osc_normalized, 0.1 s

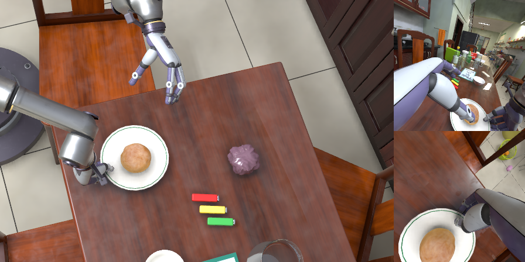R 722 -125 775, 36 63 -68, -35 -59 -73, 1, tips 17 50 135, 24 67 138, 6 69 137, -13 67 134. L 730 73 979, 13 -81 -57, -97 0 -23, 104, tips 17 9 137, 28 -111 138, 5 -112 138, -17 -112 134. Camera 1019 -523 2470, -8 35 -93, 85 51 12

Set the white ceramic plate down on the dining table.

[0.001, -0.001, -0.003, -0.007, -0.001, 0.001, 0.87, 0.000, -0.028, 0.003, 0.004, 0.014, 0.000, 0.000, 0.019, 0.000, 0.000, 0.014, -0.003, 0.000, 0.000, 0.000, 0.000, 0.000, 0.000, -0.96, 0.000, 0.000, 0.000, 0.000, 0.000, 0.000, 0.000, 0.000, 0.000, 0.000, 0.000, 0.000]
